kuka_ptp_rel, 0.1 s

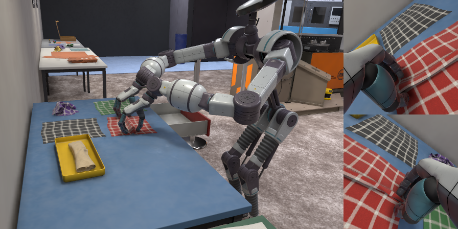R joints 96 41 -82 98 39 -71 68, 821 -140 870, 1 -2 -100, 100 -8 1, 24, tips 22 38 152, 30 81 154, 6 83 154. L joints 87 34 -69 94 37 -72 53, 839 84 870, 1 0 -100, -100 7 -1, 41, tips 22 -31 152, 30 -91 154, 6 -93 154. Torso joints 452. Base. Camera 1196 1431 1433, -37 -87 -33, -93 38 4

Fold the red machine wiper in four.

R: GRIP(28.5)
L: GRIP(64.3)
L: SET_thumb({thumb_x 0.0, thumb_y 2.3, thumb_z -0.4})
L: SET_index({index_x 0.0, index_y 1.4, index_z 0.4})
L: SET_middle({middle_x 0.0, middle_y -2.1, middle_z 0.1})
